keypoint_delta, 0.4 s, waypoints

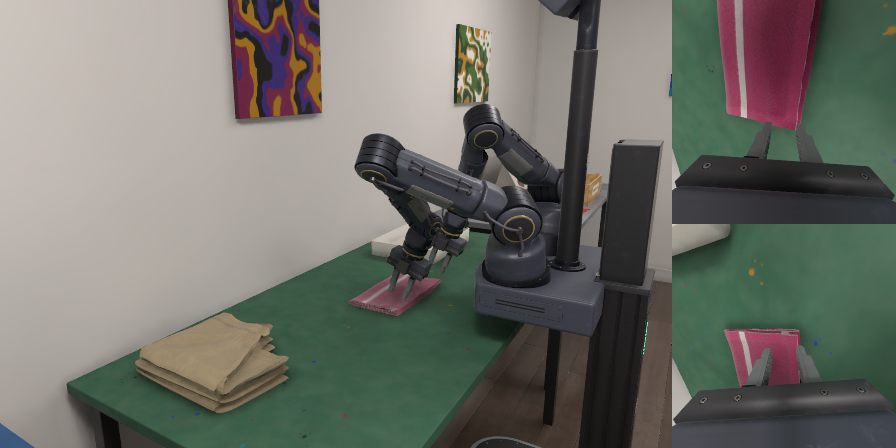R 314 548 1600, -28 94 19, 78 33 -53, 34. L 166 547 1387, -28 94 18, 78 34 -53, 34. Base. Camera 1416, 0 24 97, 100 2 0

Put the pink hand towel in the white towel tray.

R494492504511507492512501491 L496491504513502494511508495 B500500500
